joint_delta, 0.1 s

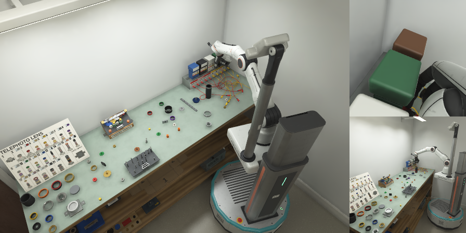R joints -4 50 61 -49 62 81, 865 -11 927, 20 21 -96, 32 -94 -14, 0, tips 23 54 154, 29 79 158, 9 64 89, -14 61 80, -31 60 72. Torso joints 514. Base. Camera -741 688 2110, 69 -11 -72, -23 -97 -7

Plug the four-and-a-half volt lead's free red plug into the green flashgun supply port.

R499499500500501499500t500499500i498502499m500500500r500500500l501500500 B500500500
